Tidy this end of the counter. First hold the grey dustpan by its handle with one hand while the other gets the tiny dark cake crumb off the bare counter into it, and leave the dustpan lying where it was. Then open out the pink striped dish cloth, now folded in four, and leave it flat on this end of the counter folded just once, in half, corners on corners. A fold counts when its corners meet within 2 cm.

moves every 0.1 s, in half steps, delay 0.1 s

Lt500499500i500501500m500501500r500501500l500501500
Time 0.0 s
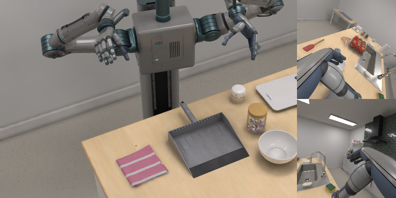C543 R458765595546560434466444425093t515490622i521603619m504605623r487605619l472601598e380805671 L565768606456544422411473536093t515510622i521397619m504395623r487394619l472398598e613786708

L496498498496502498500t500488500i500511503m500512500r500512500l500508504
L492496495488504495500r500512500e507514493
L487494493479506490500t500489500m500511500r500511500e513524495
L483494490471508485500i500508502r500504500l501505502
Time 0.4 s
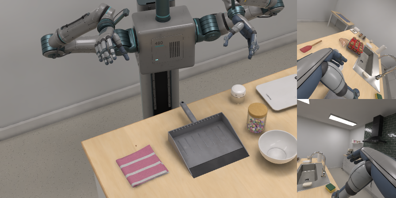C543 R458765595546560434466444425093t515490622i521603619m504605623r487605619l472601598e380805671 L564767605455539419411480540076t515498622i521407622m504407623r488407620l472406602e614789707

L479492490469510485500t500496500m500505500r500504500l501506502
L479492488467510485500t500497500m500504500r500504500
L479490486466510483500t500497500l500499500
L479492486467510485500t500497500m500502500r500502500
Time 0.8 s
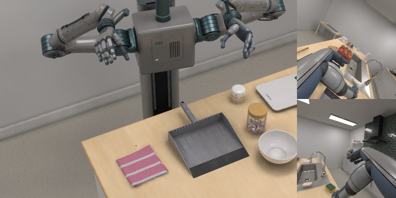C543 R458765595546560434466444425093t515490622i521603619m504605623r487605619l472601598e380805671 L559765602454524415412502548066t515494622i521413623m504412623r488411620l473411604e616793708

L477494490467512485500t500496500i500502500m500502500l500501501
L477496492470514483500t501483498i499510500m500506499
L475498494470516483500t500494500i500502500m500502500
L470500497471516483500t500504500i500497500m500498500
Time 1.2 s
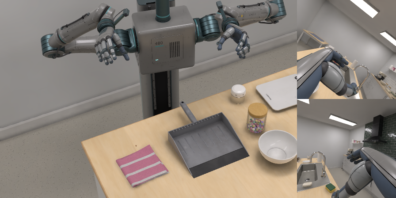C543 R458765595546560434466444425093t515490622i521603619m504605623r487605619l472601598e380805671 L554763600447510416419525554049t516482621i521419623m504416623r488412620l473412604e618798708

L468504501474518481500i500494500
L464508502476520480500m500498500
L463510504478522480500
L463510504478524480500
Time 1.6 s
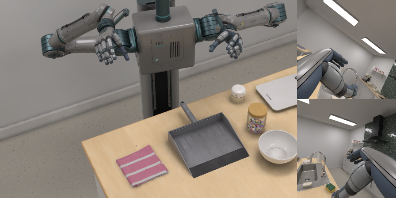C543 R458765595546560434466444425093t515490622i521603619m504605623r487605619l472601598e380805671 L546764601437504423433547558063t515491622i521413623m504413623r488412620l473412605e619802708

R500510496502504502500 L461508504478524478500
R499524492508510505500 L461510506480524478500
R499544486513516507500 L461514506480524478500
R500558480517522510500e512484479 L463518506482524478500
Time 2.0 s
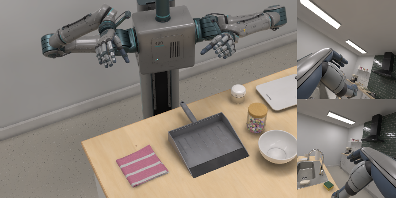C543 R458770593540565435462447424093t515490622i521603619m504605623r487605619l472602598e381804670 L537766603424505435454566559063t515491622i521413623m504413623r488412620l473412605e620805706

R500566476519526512500 L465522509484522476500
R501572474519526514500 L467526511486522475500
R498572476521528514500 L467532511489524473500
R499572474521528512500 L465536513491524471500
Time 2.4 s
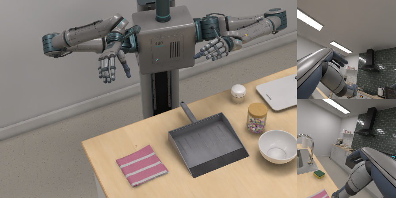C543 R457786588521577439452454425093t515490622i521603619m504605623r487605619l472602598e384799664 L528772605416514448478579557063t515491622i521413623m504413623r488412620l473412605e620808704

R501570474519528512500 L465536513491524471500
R499570474519526512500 L467536513493522471500
R498566476519526512500 L469538511495520473500
R498570476521526514500 L469536513493522471500e494552461
